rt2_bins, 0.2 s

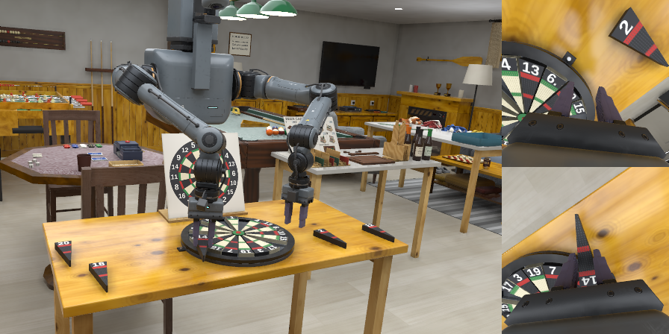R 592 -171 76, 3 -4 -100, -34 -94 3, 31. L 525 189 71, 2 -1 -100, 88 48 1, 42. Base. Camera 1705 -656 586, -85 48 -23, 47 88 7

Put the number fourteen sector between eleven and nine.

0 100 141 128 128 132 199 184 136 157 127 127 126 196 140 128 128 128
